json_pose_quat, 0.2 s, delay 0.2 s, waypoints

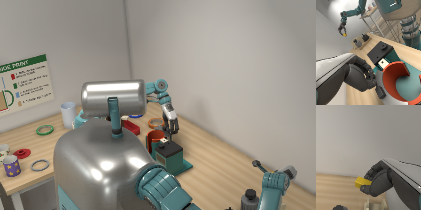R 537 -301 242, 29 59 -76, 95 -26 17, 19, tips 16 29 124, 21 62 125, 4 63 126. L 524 316 163, 0 1 -100, 7 100 1, 20, tips 17 -29 124, 24 -63 126, 7 -64 126. Base. Camera -453 -963 1172, 51 72 -47, 80 -60 -5
{"right": {"position": [0.537, -0.301, 0.242], "rotation": [0.143, -0.725, -0.593, -0.319], "gripper": 0.019, "thumb": [0.016, 0.029, 0.124], "index": [0.021, 0.062, 0.125], "middle": [0.004, 0.063, 0.126]}, "left": {"position": [0.524, 0.316, 0.163], "rotation": [0.001, 0.033, 0.999, 0.004], "gripper": 0.020, "thumb": [0.017, -0.029, 0.124], "index": [0.024, -0.063, 0.126], "middle": [0.007, -0.064, 0.126]}, "base": [0.000, 0.000, 0.000]}

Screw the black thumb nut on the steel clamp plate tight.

{"right": {"gripper": 0.004, "thumb": [0.016, 0.044, 0.120], "index": [0.020, 0.052, 0.122], "middle": [0.004, 0.057, 0.123]}, "left": {"position": [0.525, 0.316, 0.163], "rotation": [-0.001, 0.148, 0.989, 0.003], "gripper": 0.023, "thumb": [0.017, -0.027, 0.124], "index": [0.024, -0.064, 0.126], "middle": [0.007, -0.066, 0.126]}}
